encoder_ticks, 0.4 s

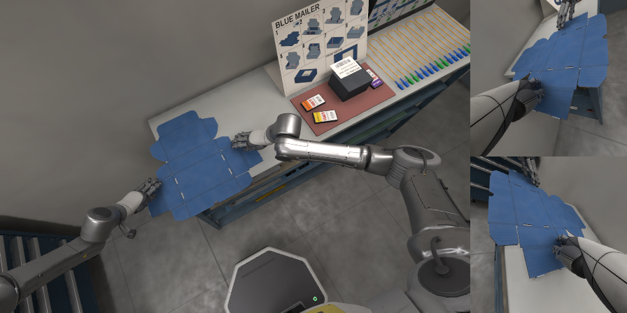R joints 28 46 -49 103 47 -56 7, 588 -219 884, -10 -10 -99, 71 69 -14, 39, tips 30 104 101, 29 155 105, 5 164 111, -19 156 105. L joints 74 57 -128 91 -7 -2 98, 591 265 882, -10 10 -99, -70 71 14, 39, tips 30 -105 101, 29 -155 104, 5 -165 111, -19 -157 105. Torso joints 889. Base. Camera 279 -17 1786, 35 -11 -93, -46 -88 -7
2365,2573,1485,3220,2584,1406,2131,39,30,104,101,29,155,105,5,164,111,-19,156,105,2890,2697,595,3079,1971,2020,3166,39,30,-105,101,29,-155,104,5,-165,111,-19,-157,105,889,0,0,2048

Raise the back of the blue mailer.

2376,2550,1476,3214,2570,1396,2141,39,30,104,102,29,155,104,6,165,111,-19,157,105,2882,2714,599,3071,1970,2038,3154,39,30,-105,101,29,-155,104,5,-165,110,-19,-159,103,889,0,0,2048
